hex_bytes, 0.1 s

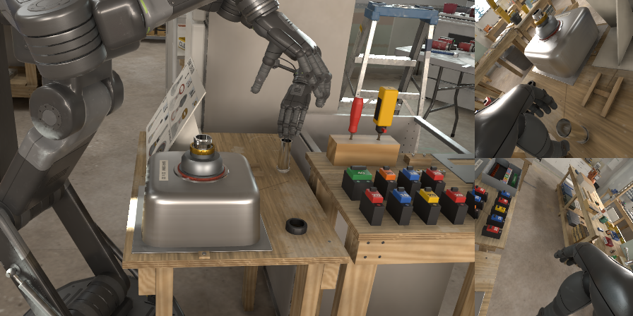R 106 231 815, -1 100 0, 95 1 -30, 96, tips 15 -12 123, 21 106 124, 4 106 125, -13 107 122, -28 104 102. L 181 489 1322, 0 100 -1, 38 1 93, 55, tips 15 -12 125, 21 -82 125, 4 -82 126, -13 -83 122, -27 -85 110. Base. Camera 623, 3 41 91, 100 -7 0

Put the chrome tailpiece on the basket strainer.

8008008008008008000008008008008008008008008008008008008008008008008027F688A8008008006BF800800800800800800800800800800800800800800800800800800
